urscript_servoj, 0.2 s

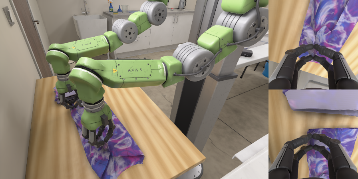R joints -12 12 43 30 148 103 -34, 566 -91 44, 0 0 -100, -97 -25 0, 0, tips 18 -9 144, 18 5 143, -18 7 144, -18 -9 144. L joints -2 -23 67 53 40 -119 72, 465 188 84, 0 0 -100, -86 -50 0, 0, tips 18 9 144, 18 -6 143, -18 -8 143, -18 8 143. Torso joints 802. Base. Camera 465 533 518, -28 -78 -57, -94 33 1
servoj([-0.2150, 0.2072, 0.7561, 0.5275, 2.5823, 1.7948, -0.5979]) # right
rq_move(255) # right
set_thumb([0.018, -0.009, 0.144]) # right
set_index([0.018, 0.005, 0.143]) # right
set_middle([-0.018, 0.007, 0.144]) # right
set_ring([-0.018, -0.009, 0.144]) # right
servoj([-0.0278, -0.4089, 1.1743, 0.9204, 0.7021, -2.0771, 1.2597]) # left
rq_move(255) # left
set_thumb([0.018, 0.009, 0.144]) # left
set_index([0.018, -0.006, 0.143]) # left
set_middle([-0.018, -0.008, 0.143]) # left
set_ring([-0.018, 0.008, 0.143]) # left
set_torso([0.802])
set_base([0.000, 0.000, 0.0000])

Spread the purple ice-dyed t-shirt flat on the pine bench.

servoj([-0.2152, 0.1857, 0.7653, 0.5390, 2.5826, 1.7945, -0.5976]) # right
set_thumb([0.018, 0.014, 0.131]) # right
set_index([0.018, -0.023, 0.125]) # right
set_middle([-0.018, -0.024, 0.123]) # right
set_ring([-0.018, 0.023, 0.124]) # right
servoj([-0.0392, -0.4660, 1.1834, 0.9450, 0.6842, -2.0441, 1.3400]) # left
set_thumb([0.018, -0.012, 0.132]) # left
set_index([0.018, 0.021, 0.125]) # left
set_middle([-0.018, 0.022, 0.125]) # left
set_ring([-0.018, -0.022, 0.125]) # left
set_base([0.000, 0.000, 0.0002])
